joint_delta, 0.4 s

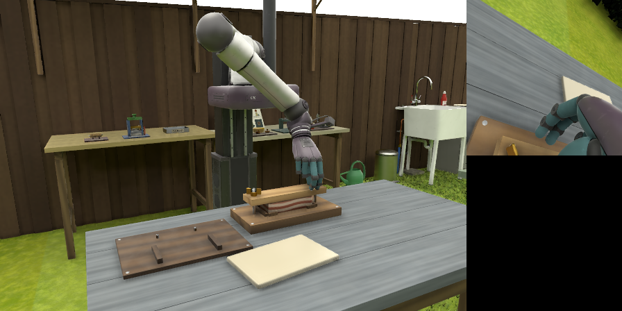R joints 41 83 45 128 27 -70 -51, 420 25 96, 0 0 -100, 96 -28 0, 30, tips 16 27 124, 23 72 125, 6 73 125, -10 40 66, -22 39 60. Torso joints 889. Base. Camera 1225 -572 397, -90 39 -21, 40 92 -2

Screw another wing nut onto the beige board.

R448525527489531455507507t498493501i500500500m500500500r500500500l500500499 B500500500
